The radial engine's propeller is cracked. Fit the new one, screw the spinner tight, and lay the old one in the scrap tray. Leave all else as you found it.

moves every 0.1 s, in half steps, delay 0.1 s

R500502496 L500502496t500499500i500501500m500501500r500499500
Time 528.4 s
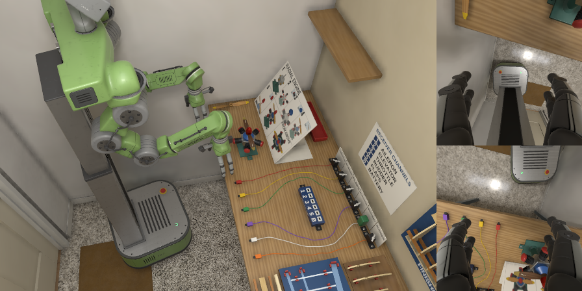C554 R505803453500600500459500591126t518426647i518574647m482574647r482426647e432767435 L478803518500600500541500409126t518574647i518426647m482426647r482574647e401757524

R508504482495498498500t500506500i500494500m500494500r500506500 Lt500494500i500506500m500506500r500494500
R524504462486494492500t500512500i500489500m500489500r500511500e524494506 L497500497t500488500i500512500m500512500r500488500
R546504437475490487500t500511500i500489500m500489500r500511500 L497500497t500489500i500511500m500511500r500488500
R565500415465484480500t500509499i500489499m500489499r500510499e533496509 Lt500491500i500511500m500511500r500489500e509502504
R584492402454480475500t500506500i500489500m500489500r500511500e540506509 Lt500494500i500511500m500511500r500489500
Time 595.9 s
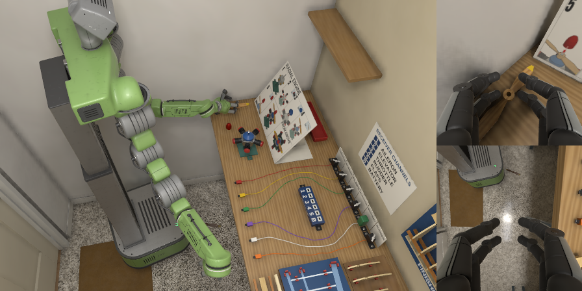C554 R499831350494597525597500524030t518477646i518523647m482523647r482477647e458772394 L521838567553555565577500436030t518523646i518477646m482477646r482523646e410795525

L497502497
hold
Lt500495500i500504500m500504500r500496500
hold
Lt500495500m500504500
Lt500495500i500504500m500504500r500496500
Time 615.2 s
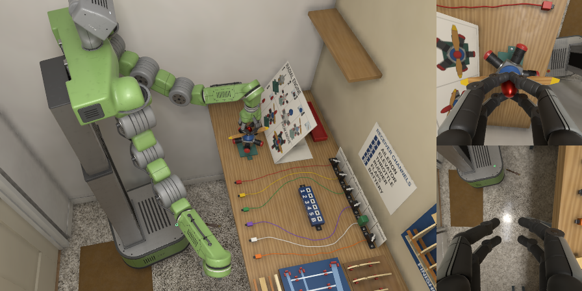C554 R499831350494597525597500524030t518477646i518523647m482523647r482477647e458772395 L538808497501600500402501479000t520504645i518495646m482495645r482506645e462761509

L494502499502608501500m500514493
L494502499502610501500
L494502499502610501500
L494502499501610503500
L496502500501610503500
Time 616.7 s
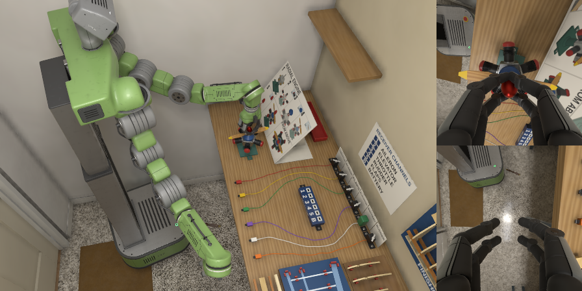C554 R499831350494597525597500524030t518477646i518523647m482523647r482477647e458772395 L538808497500600500594500535000t520504645i518495645m482496645r482506645e462758509

L496500498502610501500
L498500499502610501500
L498500499500612500500e509494513
L496500498501612498500
L496500498501612498500
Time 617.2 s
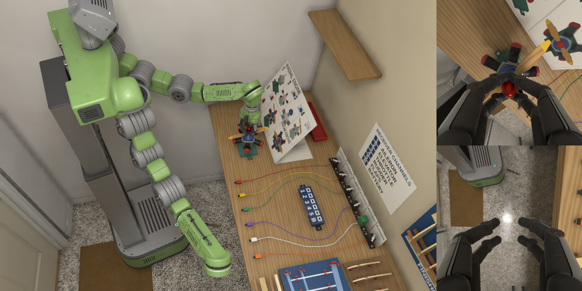C554 R499831350494597525597500524030t518477646i518523647m482523647r482477647e458772395 L538808497500600500579500439000t520504645i518495645m482496645r482506645e462756509

L496500498503610499500
R500504496 L496500498502610501500
L496500498500610500500
L496500498500610500500
L496500498501610498500
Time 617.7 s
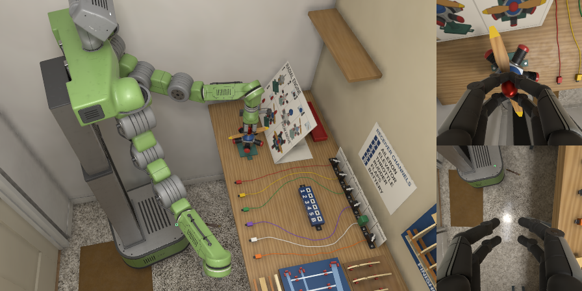C554 R499831350494597525597500524030t518477646i518523647m482523647r482477647e458772395 L538808498500600500491500400000t520504645i518495645m482496645r482506645e461754510

L496500498500594500500i500513494m500512494r500487494
L496500498500554500500t499500498i500505497m500504497r500495497
Lt499509500i500493500m500492500r500506500
Lt499513501i500487501m500486501r500511501
L495498498t499513502i500486502m500485502r500512502
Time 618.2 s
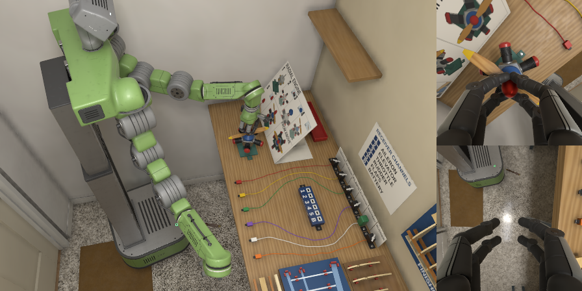C554 R499831350494597525597500524030t518477646i518523647m482523647r482477647e458772395 L538808498500600500441500419000t519509645i518493645m482493645r482509645e461752510

Lt499509502i500488502m500488502r500511502
Lt499503501i500496501m500496501r500504501
Lt500499500m500501500r500500499
Li500502500m500502500r500498500
L496500498502484501500
L496500498500442500500
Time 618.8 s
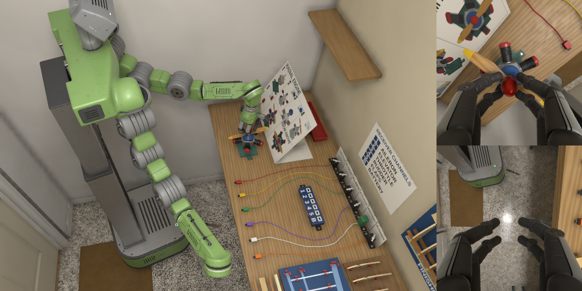C554 R499831350494597525597500524030t518477646i518523647m482523647r482477647e458772395 L538808498500600500441500419021t518518647i518481647m482481647r482519646e461752510

L495500496500404500500
L495502498500388500500
L495502498500386500500
L496502498500388500500
L496500498500388500500
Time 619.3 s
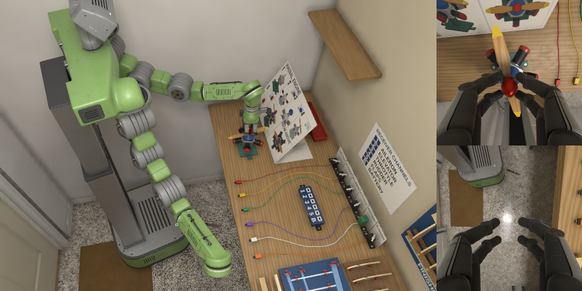C554 R499831350494597525597500524030t518477646i518523647m482523647r482477647e458772395 L538808497500600500517500401020t519518647i518482647m482482647r482518647e461755510

L496498498501388498500
L495500498500386500500
L495502498500386500500
L496500498500386500500
L495500498500388500500
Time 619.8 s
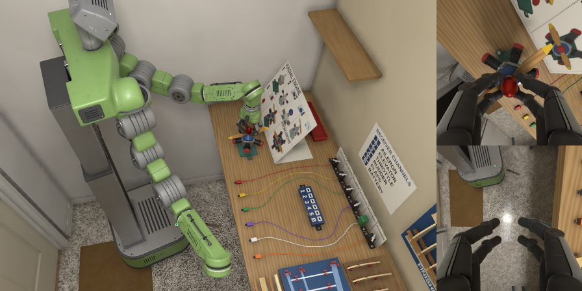C554 R499831350494597525597500524030t518477646i518523647m482523647r482477647e458772395 L538808497500600500593500464020t519518647i518482647m482482647r482518647e462757509

L495500498500388500500
L495502498500388500500
L496500498500386500500
L496500498500386500500
L496500498500386500500
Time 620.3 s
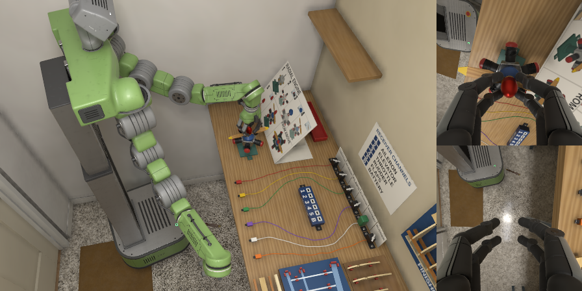C554 R499831350494597525597500524030t518477646i518523647m482523647r482477647e458772395 L538808497500600500579500562020t519518647i518482647m482482647r482518647e462759509

L495500498500386500500
L495498498500388500500
L495500498500388500500
L495500498500386500500
L494500499500386500500
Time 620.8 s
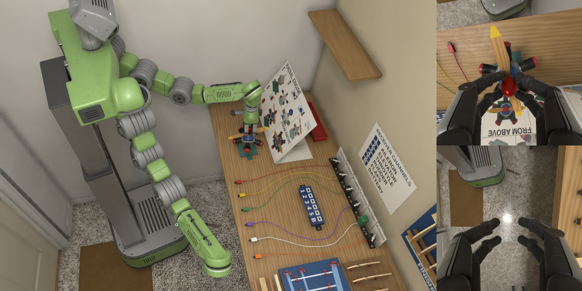C554 R499831350494597525597500524030t518477646i518523647m482523647r482477647e458772395 L538808497500600500487500599020t519518647i518482647m482482647r482518647e462760509

L496500500501386498500
L496500498501388498500
L495500498500386500500t500495500i500506500m500505500r500495500
L495498498498386499500t500494500r500494500
L496498500500404500500t500494500i500506500m500505500r500494500
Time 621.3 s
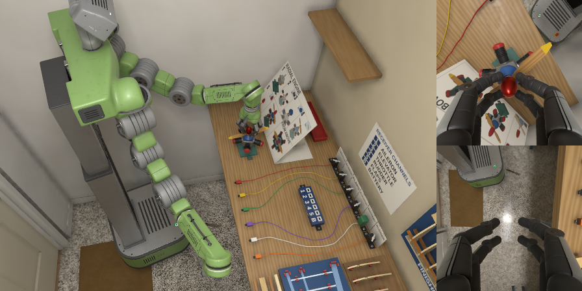C554 R499831350494597525597500524030t518477646i518523647m482523647r482477647e458772395 L538808497500600500408500539018t519517647i518483647m482483647r482517647e462760509

L494498499500448500500t500494500i500506500m500505500r500494500
L494496499500500500500t500499500i500506500m500505500r500494500
L495498498500558500500i500501499m500506500r500494499
L496500498502596501500m500506499r500494499
L494500499502612501500t500498499i500504498m500504499r500498499
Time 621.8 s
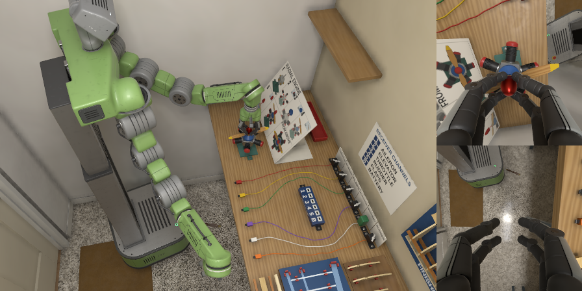C554 R499831350494597525597500524030t518477646i518523647m482523647r482477647e458772395 L538807497500600500401500514007t519512647i518489648m482490647r482509647e462760509

L495500498499614502500t500493497i500512496m500505497r500493496
L495500498499614502500t500489496i500519493m500511495r500487494
L493500497500614500500t500488495i500523490m500516492r500483492
L493498497500614500500
L492498499502614501500i500521490
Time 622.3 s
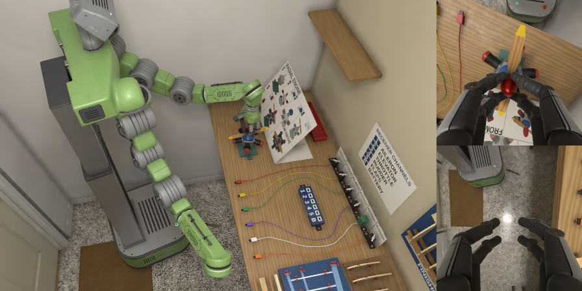C554 R499831350494597525597500524030t518477646i518523647m482523647r482477647e458772395 L539807498500600500460500592003t519509646i518489647m482493646r482505646e462759509

L492498499502612501500i500519491
L491498500500612500500
L493498501500614500500
L495498502500614500500
L495498502500614500500e509490513
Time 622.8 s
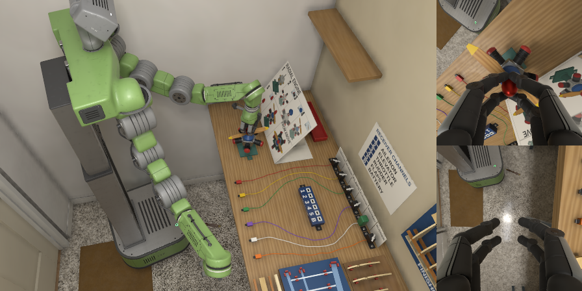C554 R499831350494597525597500524030t518477646i518523647m482523647r482477647e458772395 L538808497499600500559501581000t520506645i518492647m482493646r482504646e462758509

L495498502500612500500
L495498502503612499500
L497498503501614498500
L497498501500614500500
L497498501500612500500
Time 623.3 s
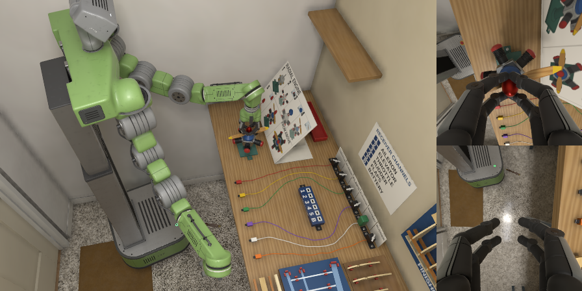C554 R499831350494597525597500524030t518477646i518523647m482523647r482477647e458773395 L538808497499600500600501491000t520506645i518493647m482494646r482505646e462757509

L497498501501612498500
L498498499501614498500
L498498499500614500500
L498498499500614500500e509486513
L496498498500614500500
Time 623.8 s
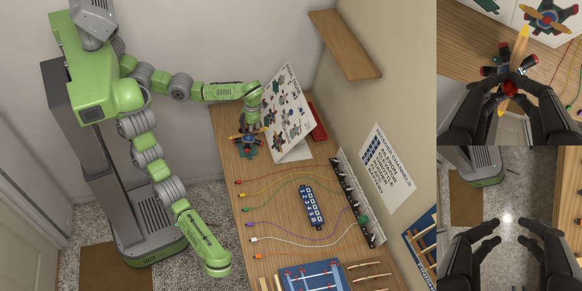C554 R499831350494597525597500524030t518477646i518523647m482523647r482477647e458773395 L538808498499600500543500410000t520506645i518493647m482494646r482505646e461754510

L497498497500614500500
L497500497500614500500
L495498496500596500500t499493496i500516492m500513493r500487493
L495498496500554500500t499499499i500507496m500505497r500495497
Lt499508501i500495499m500494500r500507500
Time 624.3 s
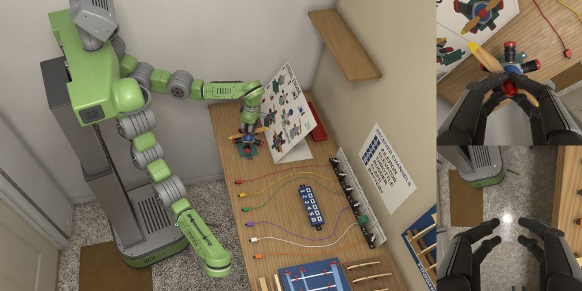C554 R499831350494597525597500524030t518477646i518523647m482523647r482477647e458773395 L538808498499600501448500415000t520506645i518493647m482494646r482505646e461751509

Lt499512502i500490500m500489501r500513501
Lt498512502i500489500m500490501r500514501
Lt498510501m500493501r500514502
Lt499503500i500497500
Lt500499500r500501500
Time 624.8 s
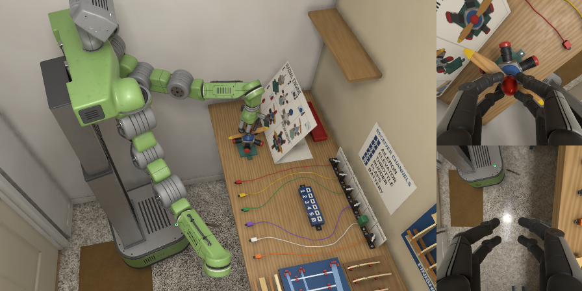C554 R499831350494597525597500524030t518477646i518523647m482523647r482477647e458773394 L538807497500600500441500419021t519519647i518482646m482483647r482518647e461750509

L496502500r500498500
L495504502
hold
hold
hold
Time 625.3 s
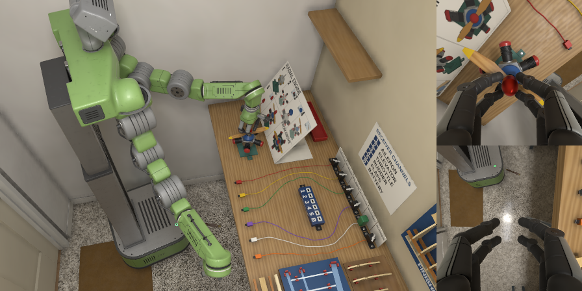C554 R499831350494597525597500524030t518477646i518523647m482523647r482477647e458773395 L538808498499600500442500419020t518518647i518482646m482482647r482518647e461751510

hold
L496500498500494500500
L496500498500456500500
L496500498501414498500
L495502498501392498500
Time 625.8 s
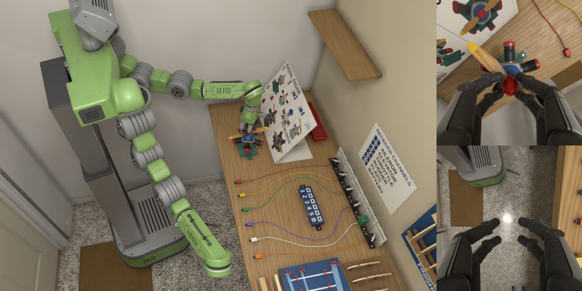C554 R499831350494597525597500524030t518477646i518523647m482523647r482477647e458773395 L538808498499600500461500408020t518518647i518482646m482482647r482518647e461751510

L495502498500388500500
L495502498500390500500
L496500498500388500500
L496500498500388500500
L496500498502388501500
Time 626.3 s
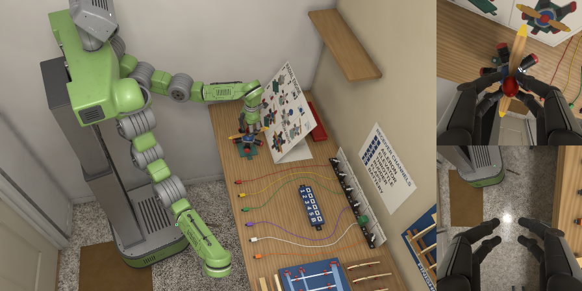C554 R499831350494597525597500524030t518477646i518523647m482523647r482477647e458773395 L538808498500600500558500418020t518518647i518482646m482482647r482518647e461755510

L495500498502390501500
L495500498500388500500
L496500498501388498500
L496500498500388500500
L495500496500390500500
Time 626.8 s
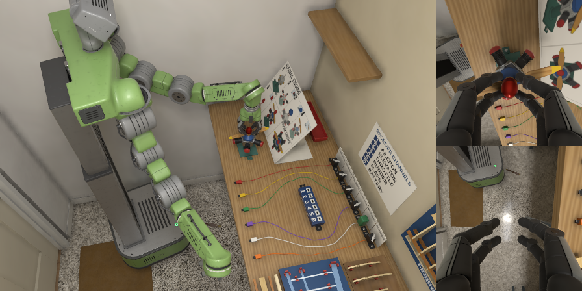C554 R499831350494597525597500524030t518477646i518523647m482523647r482477647e458773395 L538808498500600500600500507020t518518647i518482646m482482647r482518647e462758510

L495500498502390501500
L495500498502390501500
L496500498500388500500
L495502498500388500500
L495500498500388500500
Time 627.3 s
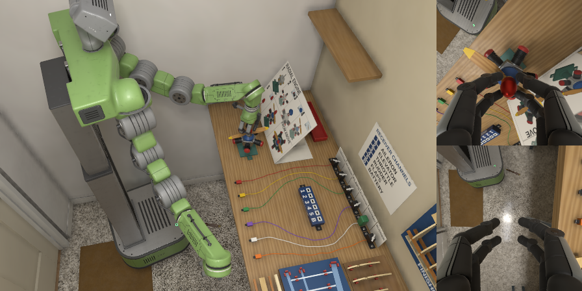C554 R499831350494597525597500524030t518477646i518523647m482523647r482477647e458773395 L538808498500600500546500589020t518518647i518482646m482482647r482518647e462759509

L495498498500388500500
L496498500500390500500
L496500500502390501500
L495502498502388501500
L495500498501388498500
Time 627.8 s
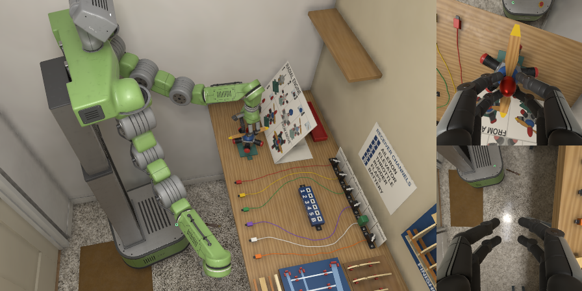C554 R499831350494597525597500524030t518477646i518523647m482523647r482477647e458773395 L538808498499600500449500586020t518518647i518482646m482482647r482518647e462760510

L495500498501388498500
L496500498500388500500
L496500498500388500500t500497500i500502500m500503500r500497500
L494500499500388500500t500494500i500504500m500505500r500494500
L494498499500398500500m500505500
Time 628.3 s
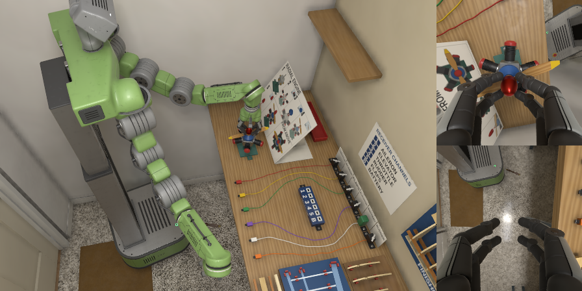C554 R499831350494597525597500524030t518477646i518523647m482523647r482477647e458773395 L538808498500600500400500500018t518516647i518483646m482483647r482517647e463761509

L495498498500434500500t500494500i500504501m500505500r500494500
L496500498500482500500t500499500i500504501m500505500r500494500
L496500498502542501500i500505500m500505500r500494500
L496500500502588501500i500506499m500506499r500494499
L495500498500610500500i500502499m500506499r500499499
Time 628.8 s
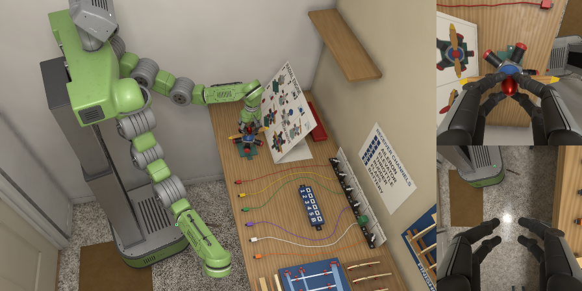C554 R499831350494597525597500524030t518477646i518523647m482523647r482477647e458773395 L538808498499600500401499483009t519513647i518487647m482491647r482509647e463760509

L495500498500612500500t500494498i500508497m500505498r500495498
L494500499500612500500t500490496i500515494m500510495r500489495
L494500499500612500500t500487494i500519491m500515492r500482491
L494500499500612500500i500517492
L494498499500612500500r500486493
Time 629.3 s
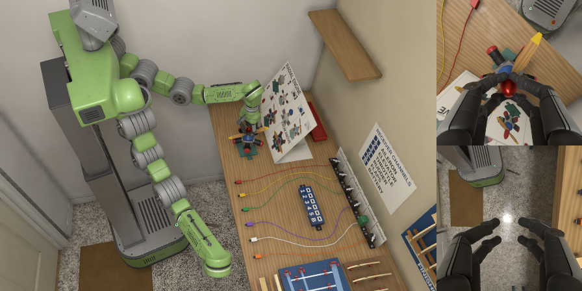C554 R499831350494597525597500524030t518477646i518523647m482523647r482477647e458773395 L538808498500600500434500575000t519507645i518491646m482496645r482504645e462760509

L494498499500612500500t499492497
L494498499500612500500
L492498499502612501500
L492498499502612501500
L492498499500612500500
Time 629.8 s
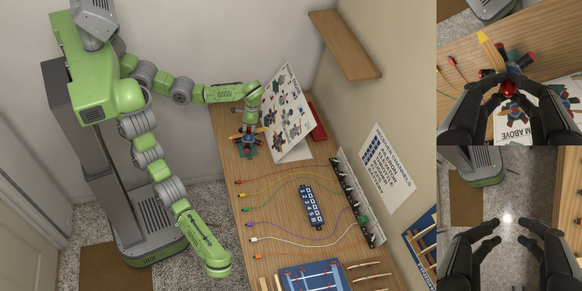C554 R499831350494597525597500524030t518477646i518523647m482523647r482477647e458773395 L539808498499600500530500595000t519506645i518491646m482496645r482503645e462759510

L491498500500612500500
L491498500500612500500
L493498501500612500500
L493498501500612500500
L493498501501612498500
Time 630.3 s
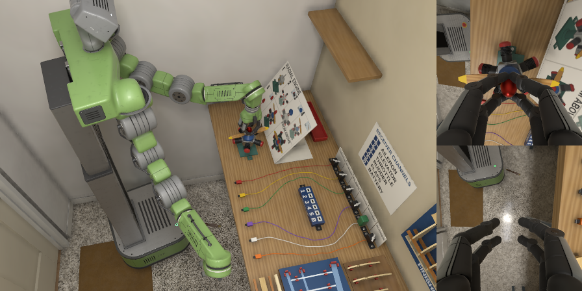C554 R499831350494597525597500524030t518477646i518523647m482523647r482477647e458773395 L538808497499600500599501514000t519506645i518492646m482497645r482504645e462757510

L495498502501612498500
L494498504502612501500
L494498504502612501500
L497498503500612500500
L497498503500612500500
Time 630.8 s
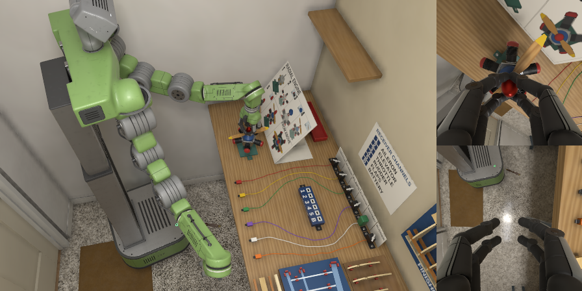C554 R499831350494597525597500524030t518477646i518523647m482523647r482477647e458773395 L538808497499600500571501430000t519506645i518493645m482497645r482504645e461754510

L495498502501612498500
L496498500501612498500
L496498500500612500500
L496498500500612500500
L496498500500604500500i500514493r500485493
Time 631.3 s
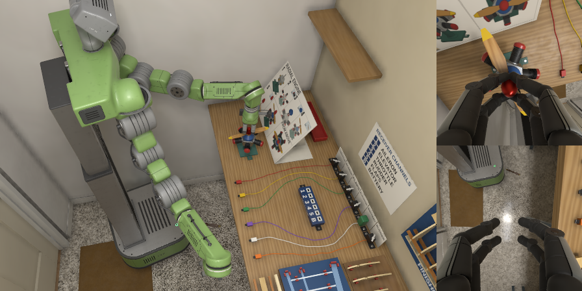C554 R499831350494597525597500524030t518477646i518523647m482523647r482477647e458773395 L538808497499600500477500403000t519506645i518493645m482497645r482504645e461751510

L496498500500568500500t499496498i500509496m500506497r500492496
Lt499505500i500498499m500494500r500504499
Lt499511501i500490501m500486502r500513501
Lt499511501i500489501m500485502r500514501
Lt499510501i500489502m500486502r500513502
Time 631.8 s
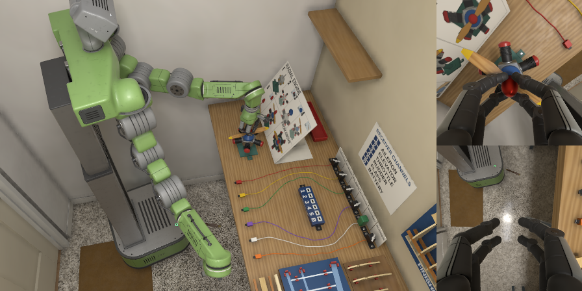C554 R499831350494597525597500524030t518477646i518523647m482523647r482477647e458773395 L538808498499600500441500419010t519514646i518488646m482489646r482511646e461748510

Li500495501m500494501r500506501
Lt500501500i500499500m500499500r500501500
Lt500498500
L497500497
L498500495r500499500
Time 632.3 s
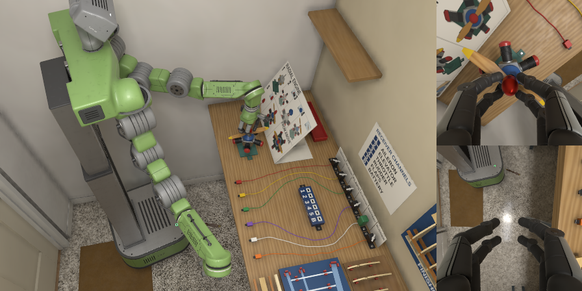C554 R499831350494597525597500524030t518477646i518523647m482523647r482477647e458773395 L538808498499600500441500419022t518519647i518481647m482481647r482519646e461748510

hold
hold
L495500498
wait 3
L496502498500476500500
L496500498501432498500
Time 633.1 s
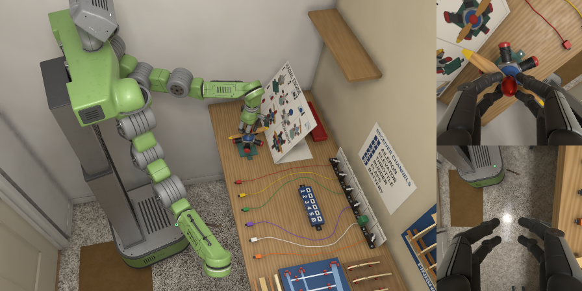C554 R499831350494597525597500524030t518477646i518523647m482523647r482477647e458773395 L538808497499600500441500419021t518518647i518481647m482481647r482518646e461748510

L496500498501400498500
L495502498500390500500
L495500498500388500500
L496500498502386501500
L495502498502386501500
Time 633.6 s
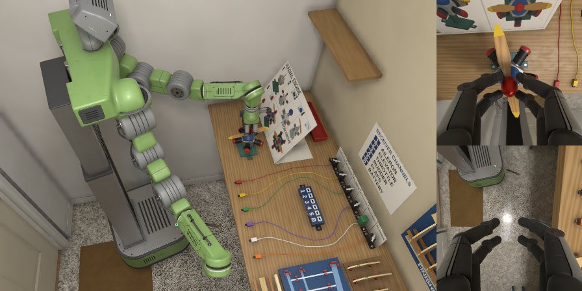C554 R499831350494597525597500524030t518477646i518523647m482523647r482477647e458773395 L538808497500600500520500402021t518518647i518481647m482481647r482518646e461752510

L495500498500386500500
L495500498500388500500
L496500498500388500500
L496500498503386499500
L496500498503386499500
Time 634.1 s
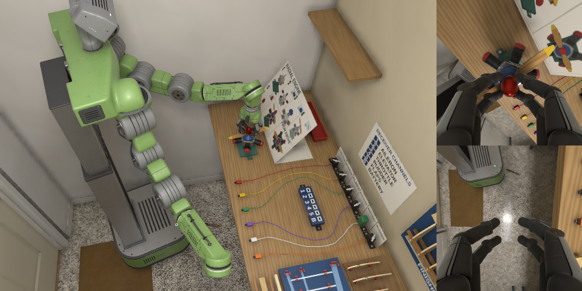C554 R499831350494597525597500524030t518477646i518523647m482523647r482477647e458773395 L538808497500600500598500478021t518518647i518481647m482481647r482518646e462756509

L495500496500388500500
L495500498500388500500
L496500498500386500500
L496502498500386500500
L495500498500388500500
